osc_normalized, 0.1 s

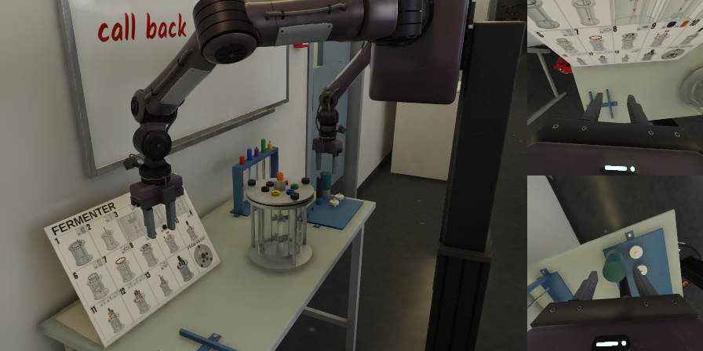R 390 -498 132, 0 1 -100, -95 32 0, 64. L 536 348 240, 0 0 -100, -29 -96 0, 44. Base. Camera -51 1050 691, 39 -85 -34, -91 -41 -2

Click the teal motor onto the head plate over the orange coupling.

[0.003, 0.001, -0.083, 0.000, 0.000, 0.000, -0.16, 0.000, 0.000, 0.000, 0.000, 0.000, 0.000, 0.19, 0.000, 0.000, 0.000]
